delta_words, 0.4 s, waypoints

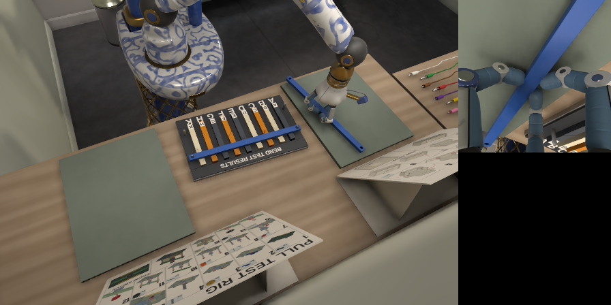R 322 732 575, 0 100 0, -82 0 -57, 17, tips 0 -21 132, 12 9 130, -11 9 130. Base. Camera 751, 2 87 50, 100 -3 0

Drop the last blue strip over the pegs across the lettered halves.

R left 14 up 46 near 2 ccw 3 close 15t500507496i501494498m499494498 B500500500
